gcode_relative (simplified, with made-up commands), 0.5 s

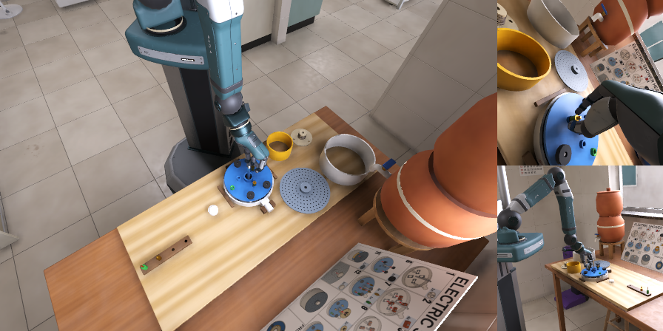R 338 354 79, 18 -8 -98, 40 92 0, 8, tips 15 31 125, 15 63 126, 6 45 71. Base. Camera 732 419 748, -51 -10 -86, -23 97 2

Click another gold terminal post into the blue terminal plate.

G91 G1 X-0.8 Y-1.4 Z8.2 A0.0 B0.0 C0.0 S7.3
M100 (middle) 0.2 -1.2 1.9
